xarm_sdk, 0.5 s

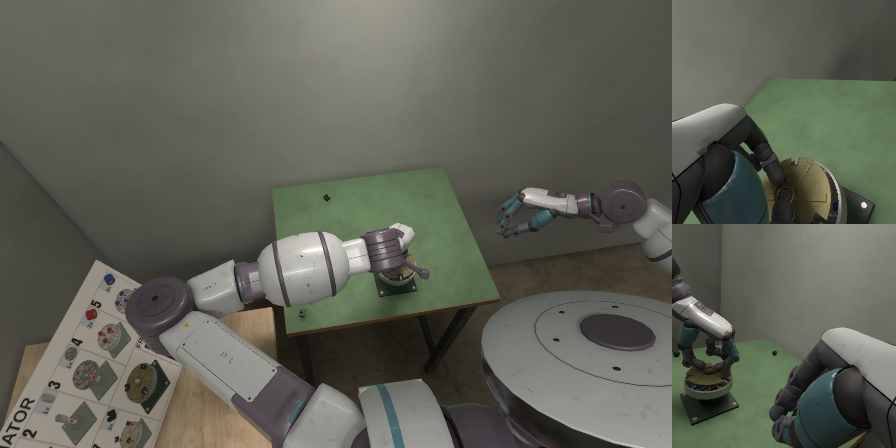R 564 -222 185, -8 50 -86, 75 60 28, 0, tips 20 51 152, 30 65 155, 5 64 154. L 568 52 92, 3 -1 -100, -86 50 -3, 9, tips 24 -36 133, 26 -76 135, 9 -56 81. Base. Camera 45 285 1029, 58 -8 -81, -13 -99 0
right.set_servo_cartesian([564.5, -222.5, 185.2, 162.0, -25.0, 136.7])
right.set_gripper_position(0)
right.move_thumb(20.3, 50.8, 152.3)
right.move_index(30.1, 64.9, 154.7)
right.move_middle(5.5, 63.7, 154.3)
left.set_servo_cartesian([568.4, 52.1, 92.1, -178.4, 0.4, -120.1])
left.set_gripper_position(64)
left.move_thumb(23.9, -36.3, 133.1)
left.move_index(26.4, -75.7, 135.3)
left.move_middle(9.0, -55.7, 80.5)
base.move(0.0, 0.0, 0.0)

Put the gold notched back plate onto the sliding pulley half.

right.set_servo_cartesian([564.6, -222.4, 184.9, 162.0, -25.0, 136.7])
right.move_thumb(21.3, 54.1, 151.9)
right.move_index(29.7, 62.3, 154.1)
right.move_middle(6.0, 62.8, 153.7)
left.set_servo_cartesian([568.4, 52.0, 80.5, -178.4, 0.3, -120.1])
left.set_gripper_position(0)
left.move_thumb(24.1, -39.4, 131.8)
left.move_index(26.5, -72.3, 133.7)
left.move_middle(9.0, -55.7, 80.4)
base.move(0.0, 0.1, 0.0)
